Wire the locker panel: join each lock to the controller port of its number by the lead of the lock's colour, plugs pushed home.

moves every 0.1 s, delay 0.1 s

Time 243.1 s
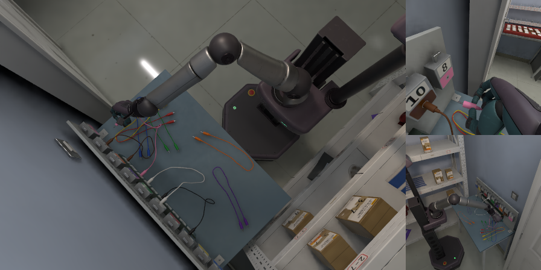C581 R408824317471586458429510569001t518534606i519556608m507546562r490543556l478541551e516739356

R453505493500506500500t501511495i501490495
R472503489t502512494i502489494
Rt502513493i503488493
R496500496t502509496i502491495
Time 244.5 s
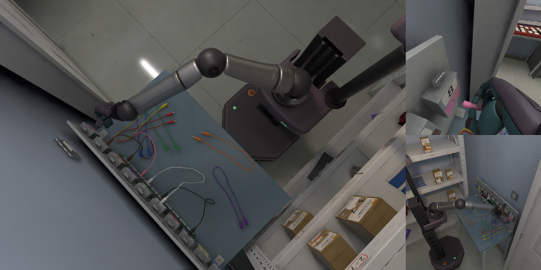C581 R395826315469586459433510573002t518534606i518556608m507546562r490543556l478541551e509751351

R499498496
R497498495
R496499495501501499500
R496499495
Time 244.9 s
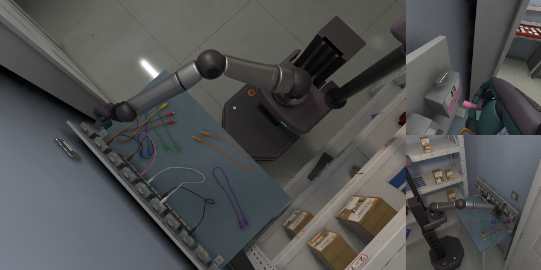C581 R394826313470587460433510573002t518534606i518556608m507546562r490543556l478541551e508753350

R496499495
R496498494
R496498494
hold
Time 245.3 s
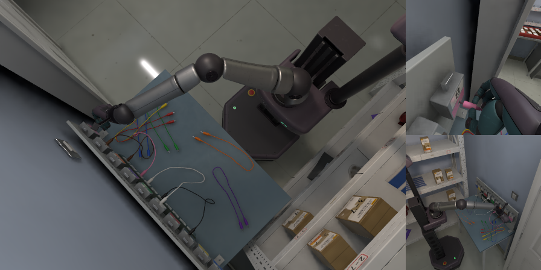C581 R393826312470587461433510574002t518534606i518556608m507546562r490543556l478541551e507755348

Rt501508497i502493496
Rt501509496i502492495
Rt502510495i502491494
Rt502511495i501489494
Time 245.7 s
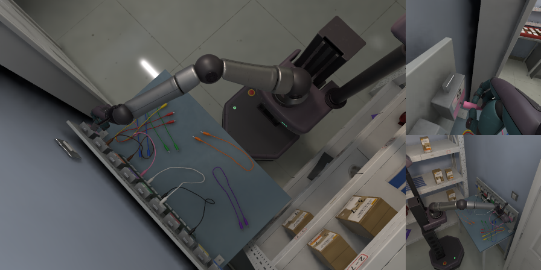C581 R392826312470587461434510574001t517535606i519557608m507546562r490543556l478541551e507756347

Rt502512494i501488493
Rt503513494i503488493
hold
Rt503512494i498486490
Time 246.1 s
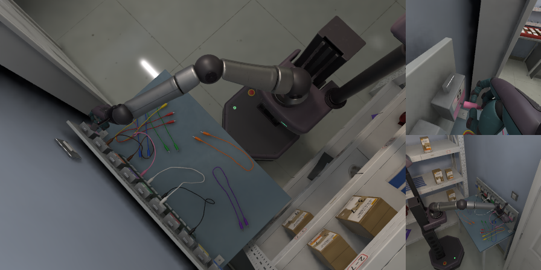C581 R392826311470587461433511574001t516535606i518557608m507546562r490543556l478541551e507756347

Ri503487492
hold
hold
hold
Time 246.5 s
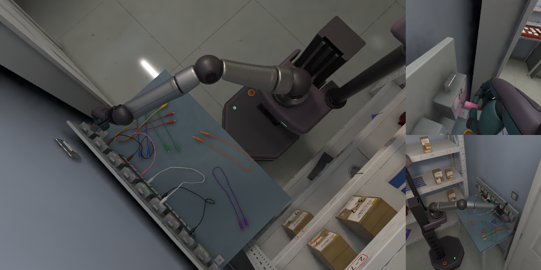C581 R392826311470587461433510574001t516535606i518557608m507546562r490543556l478541551e507756347

hold
Rt504515492i504485489m500499501r500500501
R501499499t505524485i505478482l500500501
R499498497t506528480i507474477
R498498495
R496498492t506528480l500500499
R495498491t507528480i507473476r499501499
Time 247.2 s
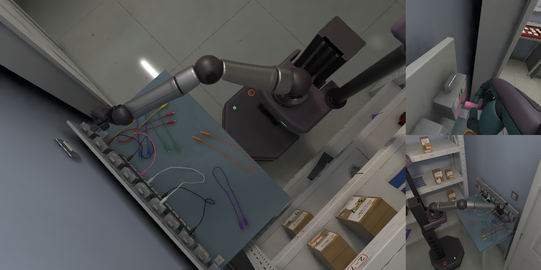C581 R392826311470587461433510574000t516536606i518557608m507545563r490543557l478542552e506757346

R495498490
R495497489
R495497490
R496497491
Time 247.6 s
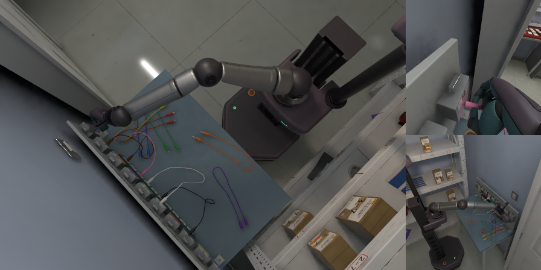C581 R391826310470587461434510574000t514536605i518557608m507545563r489543556l478542551e506759345

Rt507527479i507473477
hold
hold
R501497498t504515491i504484490
R504497501t500499500i500499500
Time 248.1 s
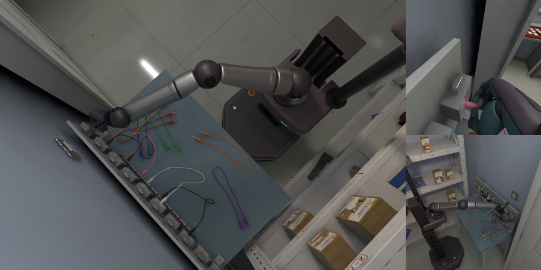C581 R390826309470587461434510574000t514537606i518558608m507545563r489543556l478542551e506759344

R506495503t500498500i500502500
R509491505t500496501i499504500
R517486511500499501500t501494500i499505499m500499503r500499502l500499501
R529481517499498501500t502496501i499505499m500500506r500498506l501498505
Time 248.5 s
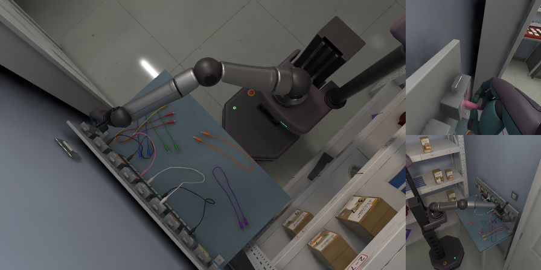C581 R392824310470587461433510574005t514532606i518562608m507544564r490543556l478541551e507755347

R546480516498497504500t503498500i500502499m500499507r500499504l501499504
R561482511496497507500m499500506r501497504l501498504e540432521
R568488501494497509500m499500505r500498504l501499504e544432506
R568495494492498510500r500499505
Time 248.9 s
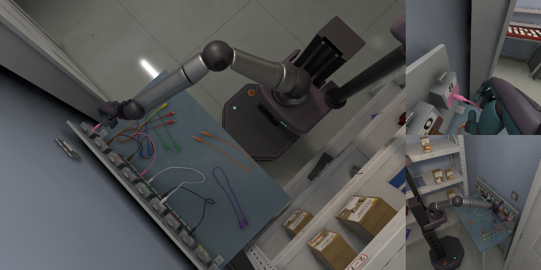C581 R407818314465583457431508571008t517530606i518564608m506544572r490540562l479539556e517736354

R565502491491497510500m500500502l500501503
R561510489492495509500l500500501e530465489
R559516489493493507500m500500501l500500501e519481510
R558524488495486505500e508497532
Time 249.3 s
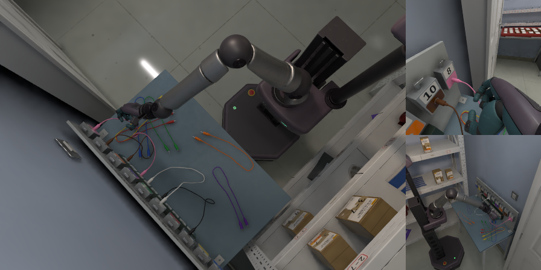C581 R425820310459576450427505568008t517530606i518564608m506543574r490540566l478539559e528723351

R558534486498477503500e498512550
R559544484503466500500e492524558
R559552482509455498500
R558558482515446498500
